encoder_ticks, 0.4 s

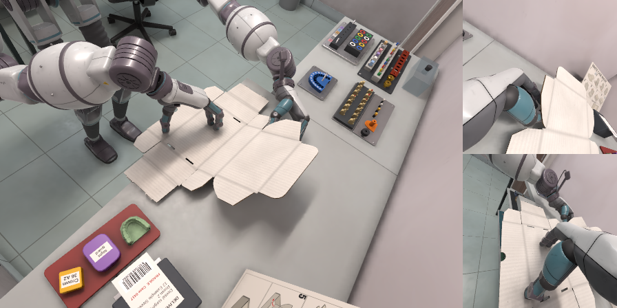R joints 34 20 -17 112 37 -81 -27, 652 -110 874, 13 -6 -99, 62 79 4, 115, tips 23 -9 152, 29 121 156, 6 131 154. L joints 52 20 -32 70 85 -33 25, 871 7 896, 5 -94 -32, -100 -8 6, 13, tips 19 -41 153, 30 -75 155, 6 -75 155. Torso joints 518. Base. Camera 926 -480 1498, -18 50 -85, 80 58 18
2434,2272,1852,3317,2470,1125,1746,115,23,-9,152,29,121,156,6,131,154,2636,2274,1678,2846,3017,1674,2333,13,19,-41,153,30,-75,155,6,-75,155,518,0,0,2048

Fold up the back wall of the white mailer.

2481,2259,1848,3252,2510,1039,1769,117,21,-13,152,31,118,157,6,130,155,2751,2217,1677,2653,3171,1416,2065,20,23,-36,154,30,-78,155,6,-78,155,517,0,0,2048
